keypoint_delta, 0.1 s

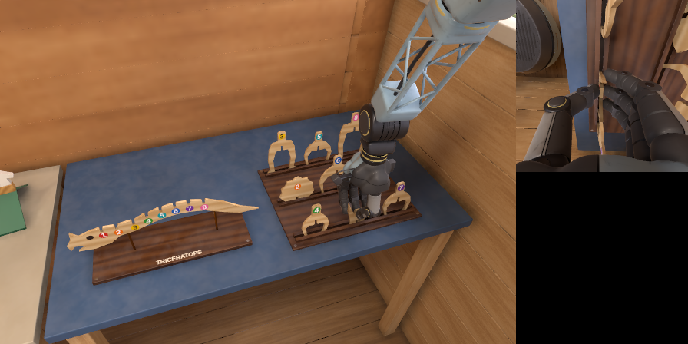R 264 717 631, 0 100 0, -29 0 96, 1, tips 0 -14 176, 30 10 178, 0 10 178, -30 10 178. Camera 778, 0 68 73, 100 1 0

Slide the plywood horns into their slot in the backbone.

R500492500499500504501500496t500510496i500494498m500494498r500494498
